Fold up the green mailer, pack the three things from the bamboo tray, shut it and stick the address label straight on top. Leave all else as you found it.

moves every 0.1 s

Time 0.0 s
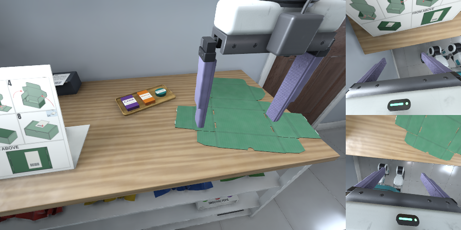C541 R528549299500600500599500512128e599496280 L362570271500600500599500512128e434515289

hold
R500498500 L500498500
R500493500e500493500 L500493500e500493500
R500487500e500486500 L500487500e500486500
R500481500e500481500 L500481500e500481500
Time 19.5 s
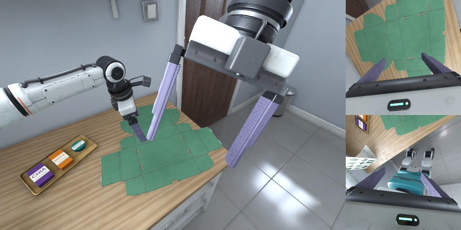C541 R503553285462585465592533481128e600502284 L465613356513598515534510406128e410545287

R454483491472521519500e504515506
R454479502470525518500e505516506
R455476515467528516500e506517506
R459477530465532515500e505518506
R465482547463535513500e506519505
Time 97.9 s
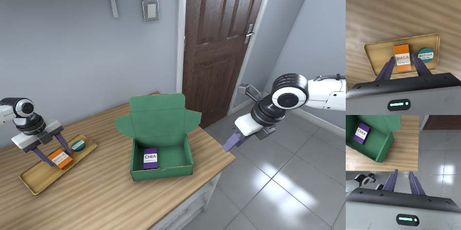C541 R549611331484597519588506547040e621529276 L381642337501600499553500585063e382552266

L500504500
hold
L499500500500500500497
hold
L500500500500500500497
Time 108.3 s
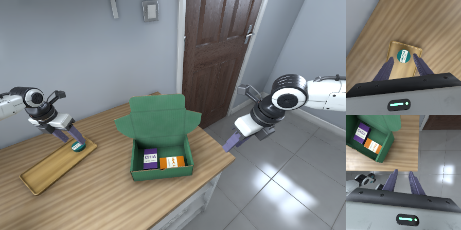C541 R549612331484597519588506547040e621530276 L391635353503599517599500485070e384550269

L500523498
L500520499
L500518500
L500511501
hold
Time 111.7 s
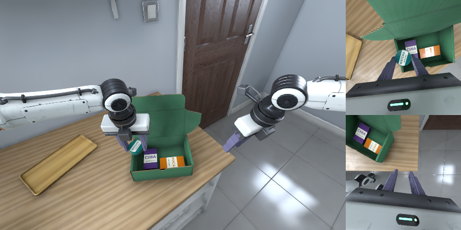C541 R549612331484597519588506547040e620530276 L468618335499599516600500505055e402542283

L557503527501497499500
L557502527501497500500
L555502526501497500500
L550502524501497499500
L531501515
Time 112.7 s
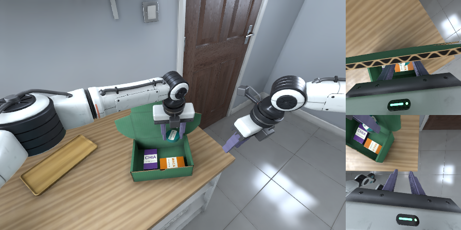C541 R549613331484597519588506547040e620530276 L498620349498598518599500511055e439546293

L499503500
L499521499500499500500
L499541498e504517499
L500547499
L500542500
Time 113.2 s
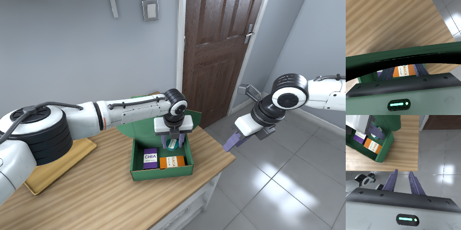C541 R549611331484597519588506547040e620529276 L498636348498598517599500512055e441551292

L500529500
L500517500
L500508500
L500504500
L500502500
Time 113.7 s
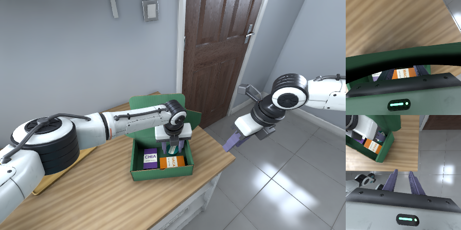C541 R549611331484597519588506547040e621529276 L498643348498598517599500512055e443557291

hold
hold
hold
R494493506501494501500 L500500500500500500510
R489485512501487501500 L500495500500500500509
R487483513501484501500 L500475500
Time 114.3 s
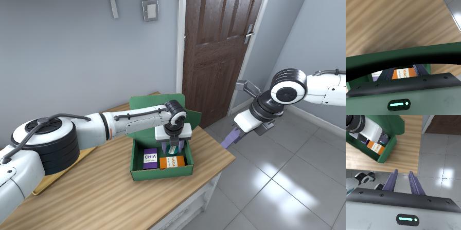C541 R547608333481597518583506555040e619529278 L498642348498598518599500512055e442557291

R486483513502484501500 L499453500
R487484513502484501500 L496443499500501500500e486467505
R487484513501484501500 L490445498500504500495
R487484513501485501500 L473457494501512499500
R487484513502485501500 L457470490502520498495
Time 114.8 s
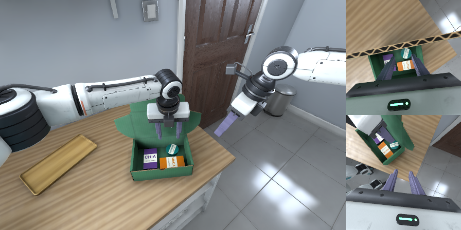C541 R540599341474596513563506578040e614526283 L492616347500598519600499503059e429542292

R488486514502485501500 L448477488502524497500
R491489514502485501500e494501506 L447479487502525498495e436490478
R493491514502485502500e491498508 L448479487502525498500e442490472
R493493513502484502500 L448479487502525498496e445495468
R494493513503484502500 L446480487502525498500e451497465
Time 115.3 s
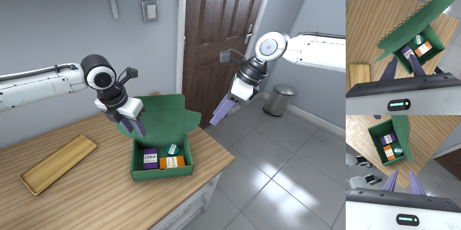C541 R534594348468594508536505593040e608526289 L463603340515597521590496457045e395538279

R495495513503485502500 L447481488502525498496e458499465
R497497514502485502500 L452480493503527498500
R497497514502485503500 L458481499503530497500
R497498513503485503500 L473487511504533497500
R497497514503485502500 L488490523506535496500
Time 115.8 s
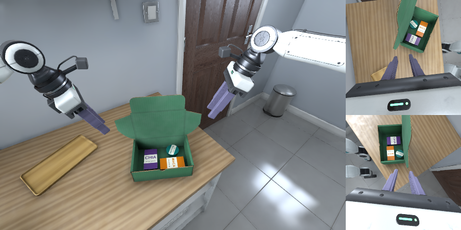C541 R532592356462593502508501600040e602529294 L440594339530594515554496416041e380539265

R497497513502486502500 L497492529506535496500
R497498512502487502500 L500494528506531497500
R498498508502491502500 L501497517504520498500
L500499507502508500500
R500499501
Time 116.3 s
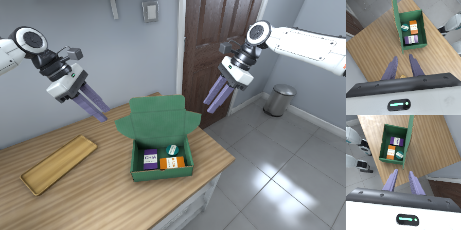C541 R531591360459591497488498599040e596531297 L439591349541591506512501401041e389541274

R500500501500500500500
hold
R500500500
hold
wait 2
R500499500
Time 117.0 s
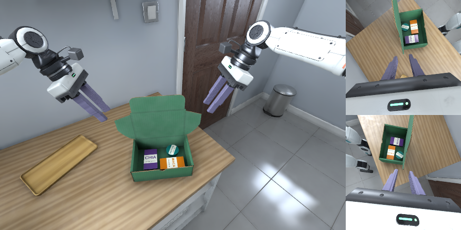C541 R531591361459591497488498599040e596531298 L439591349540591506512502401041e389540274

hold
hold
hold
R493515499500502500500 L507515501500498500500
R486530498499503500500 L514529502499497500500
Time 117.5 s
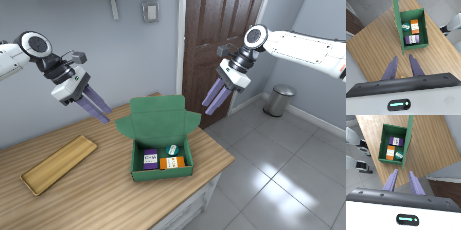C541 R529595360459591497490498599040e596532298 L441595350540591507514501401041e389542275

R484537498498504499500 L516535503498496499500
R485533499499504500460 L514532503499496499460
R491520499500502500500 L509520501
hold
R500500500
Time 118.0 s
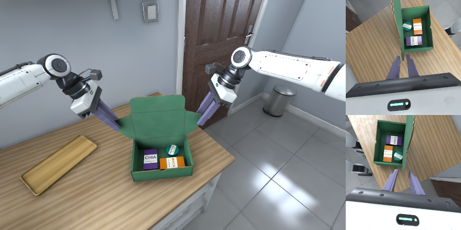C541 R524606360459591498494500600034e593538299 L446606351541591507518500402011e391548276

hold
L500500500
hold
hold
R500500499500503500500 L500500500500497500500
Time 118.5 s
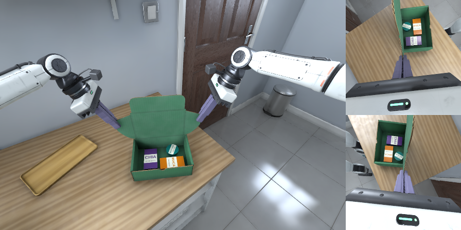C541 R524606360459591498494500600002e593538299 L446606351541591507518500402002e391548276

R500500495502513500500e516491491 L501500496502486501500
R499501490504524501500 L503501490504476501500
R498501487505530501500 L506501487505471500500e475497476
R496502488504531502500 L507502488504470499500e482493482
R494502489503530502500 L508502490503470498500e489496488
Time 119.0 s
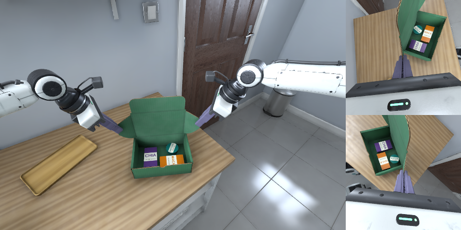C541 R523607354462589524542493591002e605533292 L449607345532589533562507422002e381547266

R493502489502530503500 L510502491503470498500
R491503490502530503500 L511503493503470497500
R490504491503530504500 L512503494503470497500
R488504492503531504500 L513503496504471496500
R487504494503532505500 L513504497504471496500
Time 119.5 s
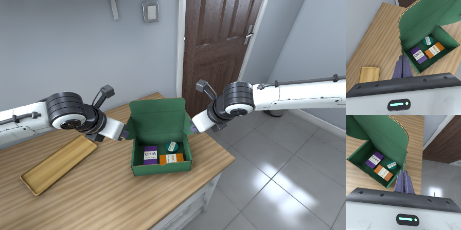C541 R517608349477585548585493552002e603530293 L455608342512584552595506469002e382549267

R485504496503533506500 L514504499504469495500
R486505497504532507500 L515505500505469494500e528512523
R489509497509525507500 L512507499509475495500
R493513496515517506500 L508511497515482497500
R497518496521508505500e483528507 L504517496521490499500e508514503
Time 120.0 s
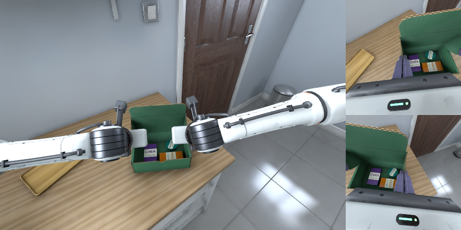C541 R511612346494571571600501508002e587539302 L461612341490571570599499515002e394558276

R501521496525502504500e486534504 L501521496526497502500e506532492
R503523497527499502500e484541501 L499523497527500504500e506543486
R502522498525499501500e483542499 L499522498525501504500e508536488
R501514500516499501500e489530497 L499514499516501503500e506519494
R500506500506500501500e498515497 L500505500506500501500
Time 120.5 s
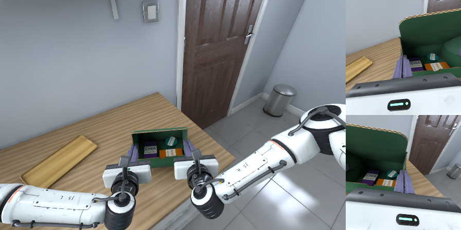C541 R512622345490536593599501511002e580558302 L461622339488536593599499513002e398574271

Re502505498 L500501501501500500500
R500500500500500500500 L500500500
hold
hold
R500500500500500500512
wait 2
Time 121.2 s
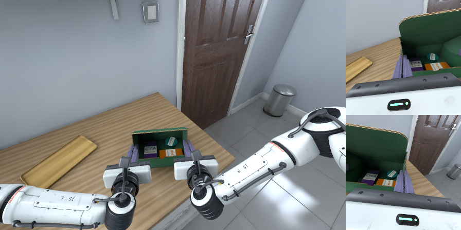C541 R512622345490536593599501510008e580560302 L461622339489536593599499513002e398574271

hold
R501498495
R503494485
R505491478
R507490475e511510494
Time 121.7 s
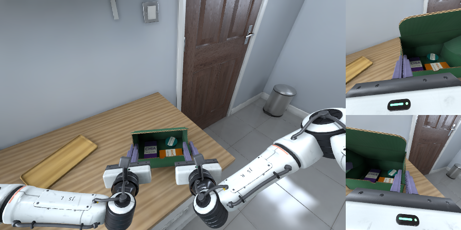C541 R513620339490536593599501511014e581560301 L461622339489536593599499513002e398574271

R516487482499500499511e523504491
R529484496498498498500e543490485
R529481507494495493517e548472485
R516478510487490487500e537454489
R504476511483487483523e525443493
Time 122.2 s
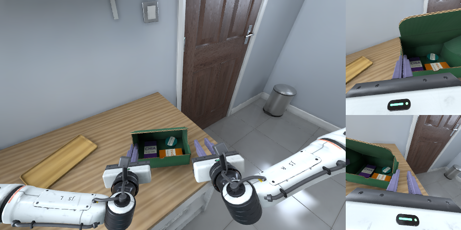C541 R524610337487547587598492519031e600550295 L461622339489536593599499513002e398574271

R501474512481485481500e517447491 Le500500500
R500474512480484480507e510454491
R499474511479484480500e501457495
R498476510479483480507
R494479508481480481500
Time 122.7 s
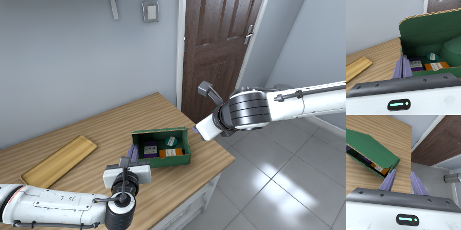C541 R524596344488580559579471554052e603524292 L461622339489536593599499513002e398574271

R489482506482477483507
R486486503484474484500
R482489501485472486506
R480493500486471488500
R479494500487470490507
